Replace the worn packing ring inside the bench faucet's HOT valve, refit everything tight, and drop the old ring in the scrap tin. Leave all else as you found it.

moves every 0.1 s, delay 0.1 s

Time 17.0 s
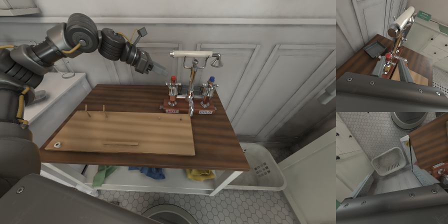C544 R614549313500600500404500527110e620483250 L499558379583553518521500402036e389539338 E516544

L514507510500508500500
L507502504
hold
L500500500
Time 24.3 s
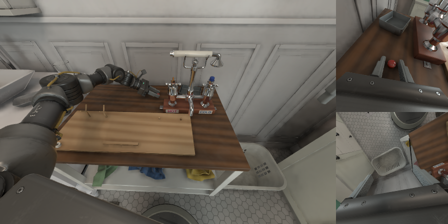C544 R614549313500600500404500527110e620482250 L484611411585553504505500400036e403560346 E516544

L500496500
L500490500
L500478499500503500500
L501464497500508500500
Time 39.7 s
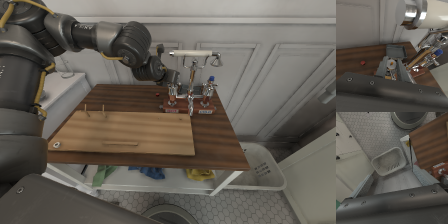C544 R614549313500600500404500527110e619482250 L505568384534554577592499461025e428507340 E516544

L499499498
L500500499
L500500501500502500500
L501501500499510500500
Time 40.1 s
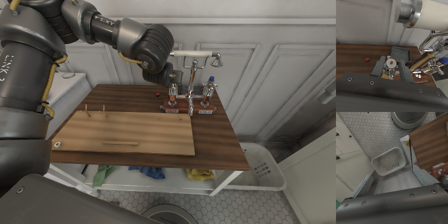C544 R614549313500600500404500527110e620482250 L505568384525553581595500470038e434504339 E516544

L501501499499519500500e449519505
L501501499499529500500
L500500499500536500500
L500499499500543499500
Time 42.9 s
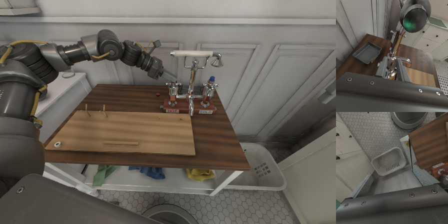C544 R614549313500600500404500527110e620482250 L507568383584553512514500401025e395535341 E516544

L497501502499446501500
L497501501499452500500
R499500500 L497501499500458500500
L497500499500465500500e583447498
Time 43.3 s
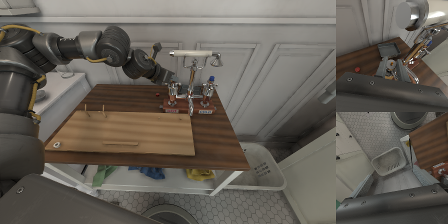C544 R614549313500600500404500527110e619482250 L505568384555554564576499435025e405523342 E516544

L498500498500472501500e575449488
L498499498500483500500
hold
R500499499 L500499497e507494497
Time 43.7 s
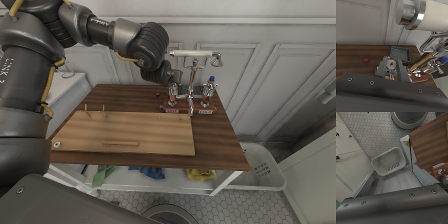C544 R613549313500600500404500527110e619482250 L505568385527553580595499469025e432506340 E516544

Le504495498
hold
hold
L500499499
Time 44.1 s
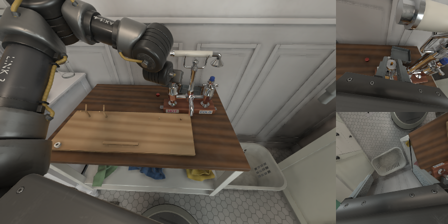C544 R614549312500600500404500527110e620482250 L505568384526553581595499470025e434505339 E516544

hold
hold
hold
L500500500
hold
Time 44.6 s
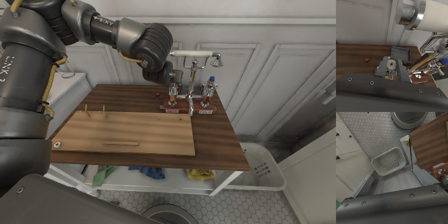C544 R614549312500600500404500527110e620482250 L505568385526553581595499470025e434505339 E516544

hold
hold
L500500500500500500513
hold
hold
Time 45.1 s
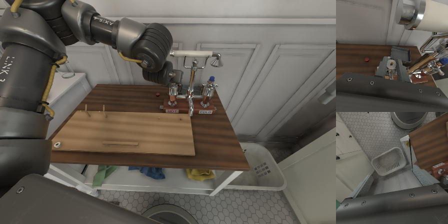C544 R614549313500600500404500527110e620482250 L505568385526553581595499470027e433505339 E516544

hold
L500500499500501500500
L500500498500509500500
L501500497500518500500
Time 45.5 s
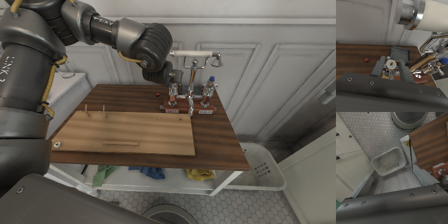C544 R614549313500600500404500527110e619482250 L505568384529553579594500466038e431506340 E516544

L500501498500529500500
R498499501 L500501498500536500500
L500500499500543500500
L502498498500550499500e435547490
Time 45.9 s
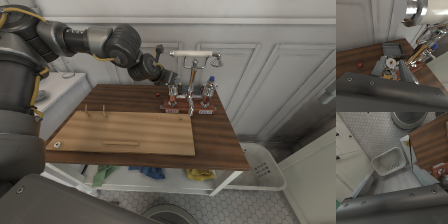C544 R614549313500600500404500527110e620482250 L506569383559555560571500430038e404522341 E516544

L502497498500555498500
L501497497501557498500
L500498496501556498500
L501500496500555499500
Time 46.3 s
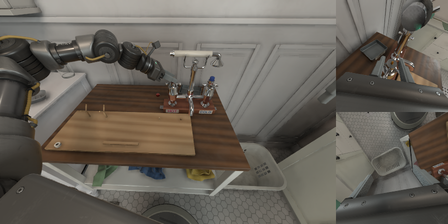C544 R614549313500600500404500527110e620482250 L506569383583554514517500401038e394531339 E516544

L500501496499553499500
L500500496499551499500
L500498496500548499500
L499497497500540499500
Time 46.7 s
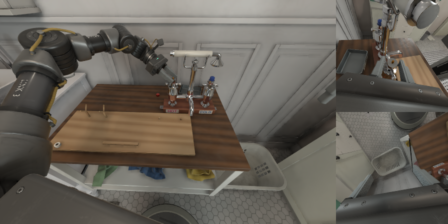C544 R614549313500600500404500527110e620482250 L506569382573553457450499414038e414528346 E516544

L499497497501531500472
L498500497500518501500
L499500498500509501500
hold
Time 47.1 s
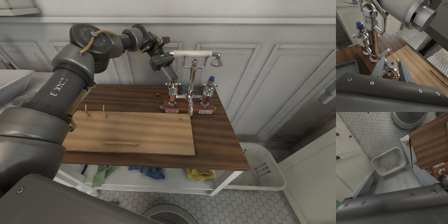C544 R614549313500600500404500527110e619482250 L505568381554553434422500437030e442527349 E516544

L500500500
hold
L500500500500498500500
L501500501500491500500
L502500501500482500500
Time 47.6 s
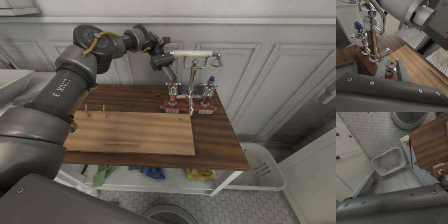C544 R614549313500600500404500527110e620482250 L505568381554553434423500437026e441527349 E516544

L502501502500470500500
L502502502500460501500
L501502504501453501500
L499501504501451501500e418524481
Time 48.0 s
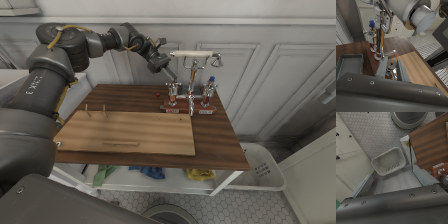C544 R614549313500600500404500527110e620483250 L507568381573552456449499414025e420527348 E516544

L499501504500449501500e437515479
L499500504499447501500e458500481
L498500504499445501500e481489488
L498501503499445501500e509475498
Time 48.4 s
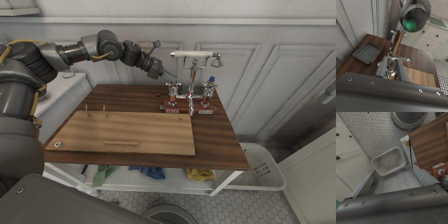C544 R614549313500600500404500527110e620483250 L507568383584553512514500401025e395534341 E516544

L497501502499448501500
L498501501499453500500
L497501500500458500500
R499499500 L498500499500464500500e584448498
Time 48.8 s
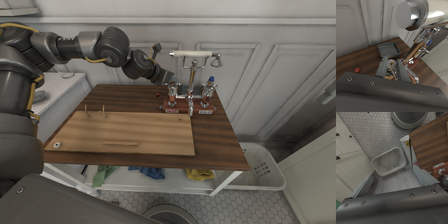C544 R614549313500600500404500527110e620483250 L505569384552553567579499439025e412517342 E516544

L498499499500471500513e578450488
L498499498500482500500
R499499498 L499499498
L499500499500498501500
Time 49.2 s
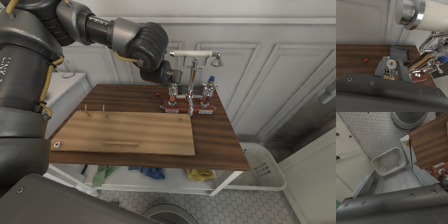C544 R614549313500600500404500527110e619482250 L505568384527553580595499469038e433504339 E516544

hold
R500500501 L501501500500507500500
L502501500500517500500e456516505
L501501499499527500500
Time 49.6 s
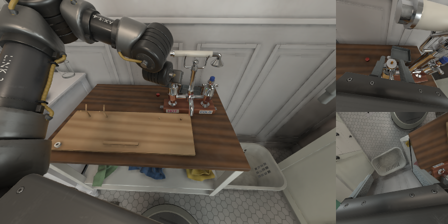C544 R614549313500600500404500527110e619482250 L505568384530553579594500465038e427506340 E516544

L500501499499535500500
L500500499500542499500
L501499499500549499500
L502498498501554498500
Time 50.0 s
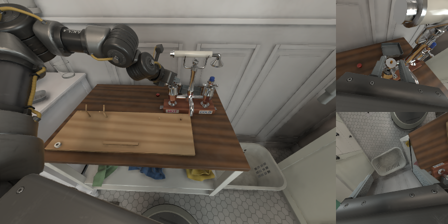C544 R614549313500600500404500527110e620483250 L506569383562555557568500427038e399524339 E516544

L502497497501556498500e482526499
L501498497501557498500
L500499496500556499500
L500500496500553499500
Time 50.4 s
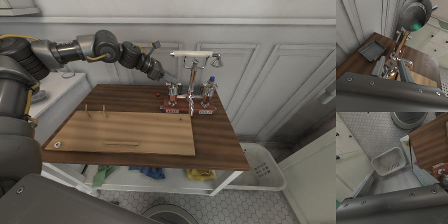C544 R614549313500600500404500527110e620483250 L506569382584554501501500400038e399531342 E516544

L500499496499551499500
L500499496499549499500
L500498497500542499500
L499498497500533500472
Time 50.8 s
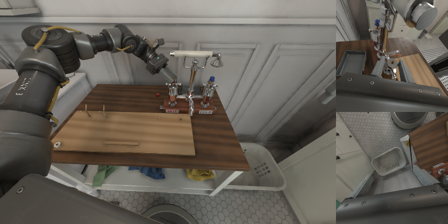C544 R614549313500600500404500527110e620482250 L506569381568552448440500420038e431526348 E516544

L498499498500521501500
L498500498500510501500
hold
hold
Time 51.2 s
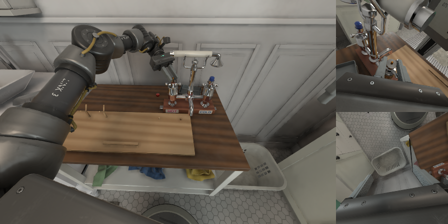C544 R614549313500600500404500527110e619482250 L505568381553553433422500438027e443528349 E516544

L501500501500493500500
L501500501500484500500
L502501502500471500500
L502502502500461500500
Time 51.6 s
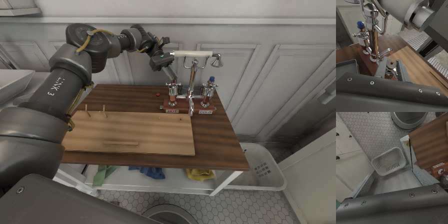C544 R614549313500600500404500527110e620483250 L506568381558552438427500431027e438527349 E516544

L501502503501454501500
L501502504501451501500
L499501504500450501500
L499501504499447500500e453509481
